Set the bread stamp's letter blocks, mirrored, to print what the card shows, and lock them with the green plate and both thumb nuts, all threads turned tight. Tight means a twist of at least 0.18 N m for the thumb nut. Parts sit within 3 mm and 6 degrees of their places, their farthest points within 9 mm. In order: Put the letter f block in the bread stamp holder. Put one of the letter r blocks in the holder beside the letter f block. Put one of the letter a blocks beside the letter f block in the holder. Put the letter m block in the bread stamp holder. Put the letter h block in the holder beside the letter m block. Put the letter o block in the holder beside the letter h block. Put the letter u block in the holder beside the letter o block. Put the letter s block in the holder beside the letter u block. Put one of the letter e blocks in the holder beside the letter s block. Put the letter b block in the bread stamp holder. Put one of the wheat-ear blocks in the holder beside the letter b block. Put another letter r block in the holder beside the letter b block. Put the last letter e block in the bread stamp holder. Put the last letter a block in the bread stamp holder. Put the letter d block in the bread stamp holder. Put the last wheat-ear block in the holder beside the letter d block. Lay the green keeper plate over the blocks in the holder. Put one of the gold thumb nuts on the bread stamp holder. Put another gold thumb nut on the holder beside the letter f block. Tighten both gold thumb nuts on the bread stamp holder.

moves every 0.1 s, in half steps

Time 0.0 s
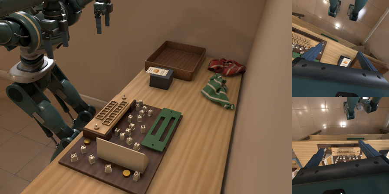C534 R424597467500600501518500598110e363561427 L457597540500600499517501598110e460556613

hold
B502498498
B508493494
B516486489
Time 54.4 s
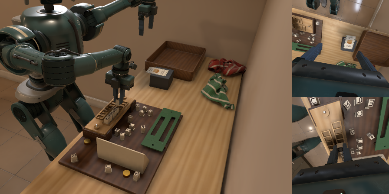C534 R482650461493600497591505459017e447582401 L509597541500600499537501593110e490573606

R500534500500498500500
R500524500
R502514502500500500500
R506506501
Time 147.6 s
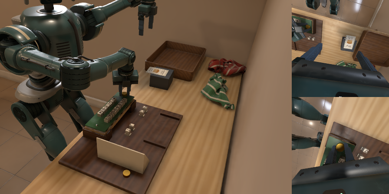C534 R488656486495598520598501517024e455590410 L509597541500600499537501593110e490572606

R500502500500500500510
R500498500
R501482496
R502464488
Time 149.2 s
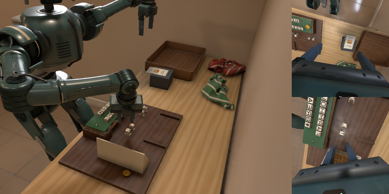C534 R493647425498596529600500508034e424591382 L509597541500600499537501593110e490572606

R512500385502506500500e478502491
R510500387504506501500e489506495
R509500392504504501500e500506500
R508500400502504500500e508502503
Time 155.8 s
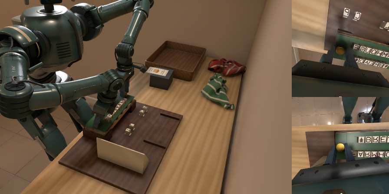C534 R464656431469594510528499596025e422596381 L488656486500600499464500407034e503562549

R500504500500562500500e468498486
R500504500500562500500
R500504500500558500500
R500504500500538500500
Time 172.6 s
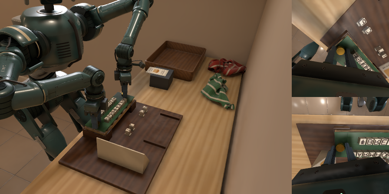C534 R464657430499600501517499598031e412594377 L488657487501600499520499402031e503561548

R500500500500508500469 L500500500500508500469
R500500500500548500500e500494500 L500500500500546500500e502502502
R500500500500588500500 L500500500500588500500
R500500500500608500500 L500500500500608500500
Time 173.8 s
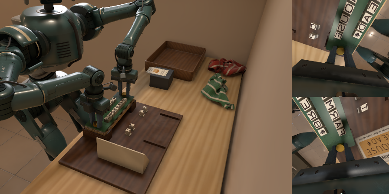C534 R463657430499600501576501435025e412595377 L488657486500600499405500532024e507570552

R502500500500612500500 L500500500500612500500
R502500500500610500500 L500500500500612500500
R502500500500610500500 L500500500500610500500
R504500499500612500500e502500500 L502500500500610500500
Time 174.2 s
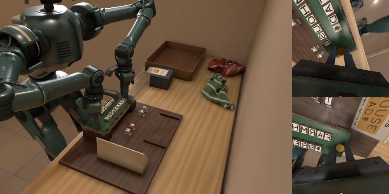C534 R463657430499600501503501400025e412595377 L488657487500600500460500592024e508573553

R504500499500612500500 L502500500500610500500
R504500499500612498500 L502500500498612500500e501506504
R504500499500612498500 L502500500498612500500
R504500499500610500500e502496500 L502500500500610498500
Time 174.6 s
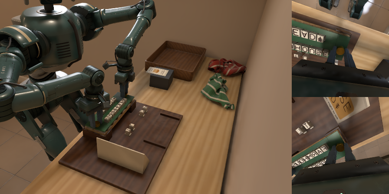C534 R463657430499600501428500431025e412596377 L488657487500600500541500591024e508575553

R504500497500610500500 L500500498500610498500
R502500498500612498500 L500500498500612500500
R502500498500612500500 L500500498500610500500e503506504
R502500498500610500500 L500500498500610500500
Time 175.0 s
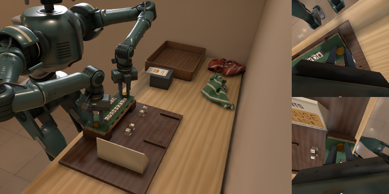C534 R464658431499600501400499507025e412596377 L488657487500600499595500531024e509577554

R502500498500596500510 L500500498500596500510
R502500498500520500506e502498502 L500500498500520500507
R502500498500436500500 L498500498500436500500e497488496
R500500500500396500500 L498500500500398500500
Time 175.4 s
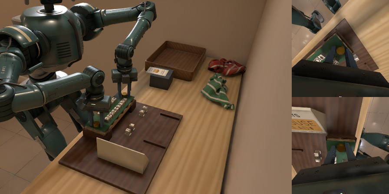C534 R464657430499600501400499503031e412596377 L488657486500600499594500535031e509577554

R498500500500388500500 L500500502500390500500
R498500500500388500500e502494502 L500500502500388500500
R500500500500390500500 L500500500500390500500
R500500502500390498500 L500500500498388500500e495488497
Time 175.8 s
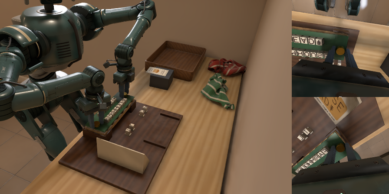C534 R464657430499600501431500428031e412595377 L488657487501600499537500593031e509576553

R500500500500390498500 L500500500498390500500
R500500500500388500500 L500500500500390502500
R500500500500388500500e500494500 L500500500500388502500
R500500500500390500500 L500500500500390500500
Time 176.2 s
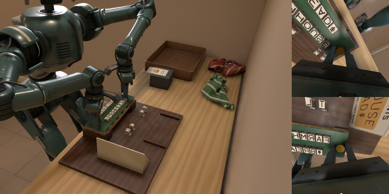C534 R464657430499600501507501400031e412595377 L488657487500600499456501590031e508574553

R500498500500388500500 L500498500500388500500e495484495
R500500500500390500500 L500500500500390500500
R500500500500390500500 L500500500500390500500
R500500500500390500500 L500500500500390500500e495486497
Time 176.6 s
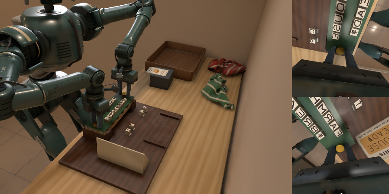C534 R464657430499600501572501430031e412595377 L488657486500600499408501538031e507571552

R500500500500388500500 L500500502500388500500
R500500500500390500500e500492500 L500500500500388500500e493480493
R500500500500390500500 L500500500500390500500
R500500500500388500500 L500500500500388500500
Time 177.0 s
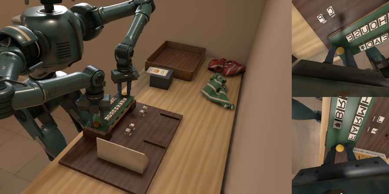C534 R464657430499600501599501516031e412594378 L488657487500600500415500448031e506567550

R500500500500388500500 L500500500498388500500
R500500500500390500500 L500500500500390500500e493484493
R500500500500388500500 L500500500500390500500
R500500500500390500500e500494500 L500500500500390500500e488476490
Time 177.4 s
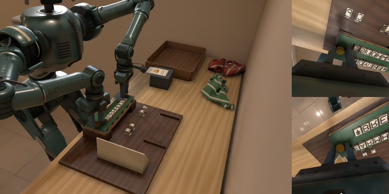C534 R464657430499600501554500584031e412594377 L488657486501600499481499402031e504564549

R500500500500406500469 L500500502500404502469
R500500500500482500500 L500500500500482500500
R500502500500564500500 L500500500500566500500
R500502500500604500500e500498500 L500502500500604500500e507514505
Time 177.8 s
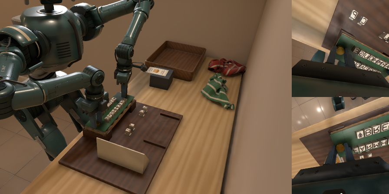C534 R464657430499600501557500582025e412594377 L488657486500600499477499403024e504563549

R500502500500610500500 L500502500500610500500
R500502500500612500500 L500502500500612500500
R500500500500610500500 L500500500500612500500
R500502500500610500500e500500498 L500500500500610500500
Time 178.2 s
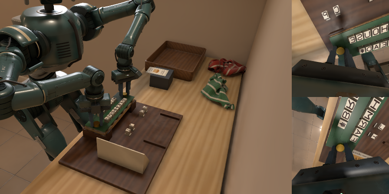C534 R464657430499600501599501512025e412594377 L488657487500600499412500452024e506567551

R500502500500610500500 L500500500500610500500
R502502502500610500500 L500500500500610500500
R502502502500612500500 L500500500500610500500
R502502502500612500500e500498500 L500500500500612500500e503510504
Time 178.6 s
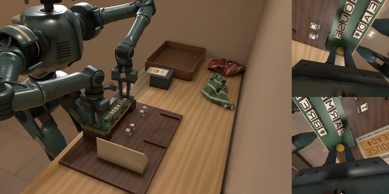C534 R463657430499600500576501435025e412595377 L488657487500600500405500532024e507571552

R502500500500610500500 L500500500500610500500
R502500500500612500500 L500500500498612500500
R502500500500612498500 L500500500498610500500
R504502499500612498500e500500500 L500500500500612498500e502506502
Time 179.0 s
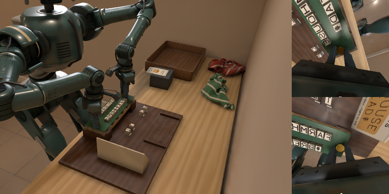C534 R463657430499600501513501401025e412595377 L488657487500600499451500587024e508574553

R504502499500612500500 L500500500500612498500
R504500499500610500500 L500500498500610500500
R504500499500610498500 L498500498500610500500e503508504
R504500497500612498500e498498498 L498500500500612500500
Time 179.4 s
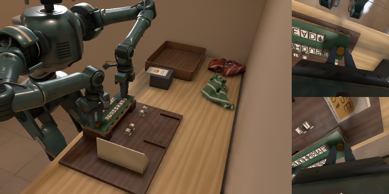C534 R463658430499600501428500431025e412596377 L488657487501600499541500591024e509575553

R504500497500612498500 L498500500500612500500
R504500497500610500500 L500500500500610500500e502506502
R502500498500612500500 L500500498500610500500
R502500498498612500500 L500500498500610500500
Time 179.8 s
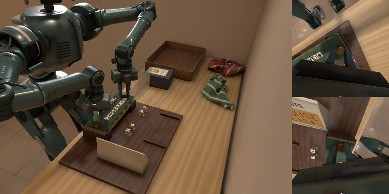C534 R464658431499600501400499507025e412596377 L488657487500600499595500531024e509577554

R502500498498604500500 L500500498500604500500
R502500498500564500500 L500500500500566500500
R502500498500524500500
L500500498500504500500
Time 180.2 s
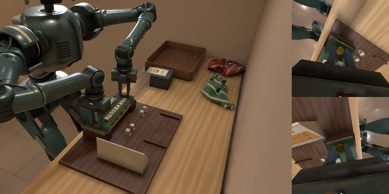C534 R464658430499600501411499545025e412597377 L488657487500600499600500492024e509579555

hold
R502500498500492500510 L500500498500492500510e497490496
R502500498500454500506e502490500 L500500498500454500507
R502500498500412500500 L500500500500412500500
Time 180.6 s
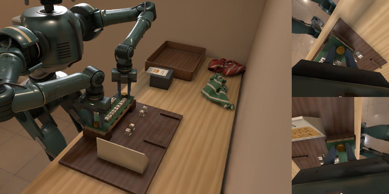C534 R464658430499600501403499523031e412596377 L488657486500600499599500515031e509577554

R500500500498390500500 L500500502500392500500
R498500502500388500500 L500500502500390500500e500492500
R498500500500390500500 L500500500500390500500
R500500500500392500500 L500500500500390500500e497488496
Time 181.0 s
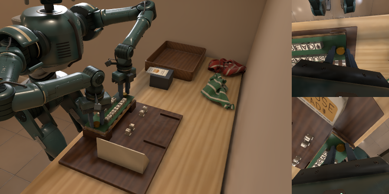C534 R464658430499600501417499444031e412595377 L488657487501600499555500583031e509576554

R500500500500390500500 L502500500500390502500
R500500500500388500500 L500500500500390502500
R500500500500388500500 L500502500500388500500e497488496
R500500500500390500500 L500500500500390500500
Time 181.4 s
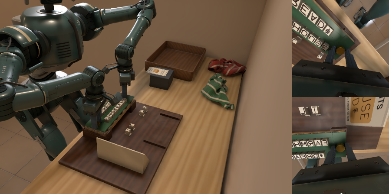C534 R464658430499600501486500401031e412595377 L488657487500600499476501597031e508574553

R500500500500388498500 L500500500500388500500
R500500500500388500500e498494500 L500500500500388500500e495488497
R500500500500390500500 L500500500500390500500
R500500500500390500500 L500500500500390500500
